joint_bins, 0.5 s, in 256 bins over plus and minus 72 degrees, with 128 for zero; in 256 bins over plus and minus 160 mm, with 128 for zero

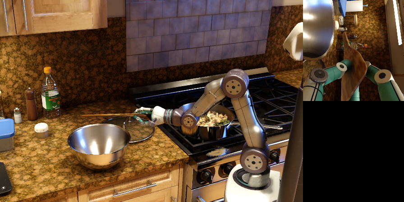R joints 1 14 132 -50 33, 546 -11 225, 99 -2 -10, 7 -54 84, 0, tips 0 -10 123, 3 2 122, -4 2 122. Torso joints 597. Camera 57 1239 869, 30 -87 -40, -94 -33 2

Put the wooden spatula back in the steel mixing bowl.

122 142 110 133 165 65 128 128 128 128 128 128 128 128 128 128
